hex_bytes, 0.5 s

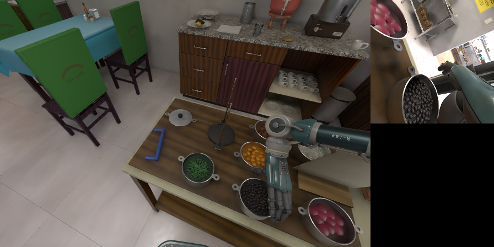R 251 522 159, -32 93 -16, 15 -12 -98, 96, tips 15 -32 110, 21 126 110, 4 126 112, -13 127 108, -30 122 87. Base. Head 7 49. Camera 603, 0 75 66, 100 0 0

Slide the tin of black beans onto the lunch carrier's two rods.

80F7F88388167F3844000800800800800800800800800800800800800800800800800800800800800
